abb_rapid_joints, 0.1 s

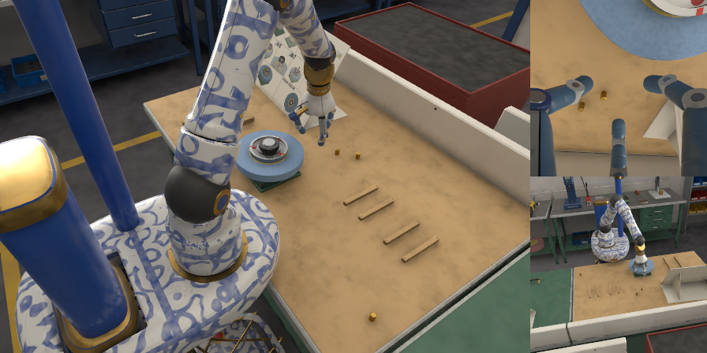R joints -26 31 0 105 -1 36 -43, 501 210 110, 12 5 -99, 35 93 9, 64, tips 0 -40 147, 35 19 147, -34 20 147. Torso joints 589. Base. Camera -72 -432 759, 38 61 -70, 85 -53 0
MoveAbsJ [-26.0,31.2,-0.2,105.3,-0.9,35.8,-42.9], vmax, fine, tool0;
g_MoveTo 63.8;
Set_thumb [0.0,-40.3,147.0];
Set_index [34.7,19.4,146.9];
Set_middle [-34.3,19.9,146.6];
Set_torso [589.4];
Set_base [0.0,0.0,0.0];

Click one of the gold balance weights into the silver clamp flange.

MoveAbsJ [-20.9,36.4,2.0,103.3,-3.5,26.4,-52.4], vmax, fine, tool0;
g_MoveTo 64.1;
Set_thumb [0.0,-40.7,147.0];
Set_index [35.3,19.3,146.8];
Set_middle [-34.5,19.9,146.5];
Set_base [0.0,-0.1,0.0];
